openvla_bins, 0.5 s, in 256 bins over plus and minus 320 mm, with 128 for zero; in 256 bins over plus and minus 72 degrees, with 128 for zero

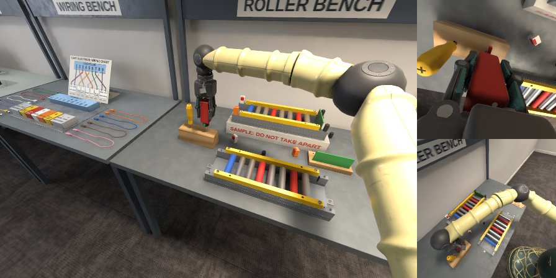R -11 -117 766, 1 80 60, 92 23 -33, 42. Base. Camera 541, 0 -80 -61

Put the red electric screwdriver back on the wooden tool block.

128 130 129 128 128 128 72 128 128 128
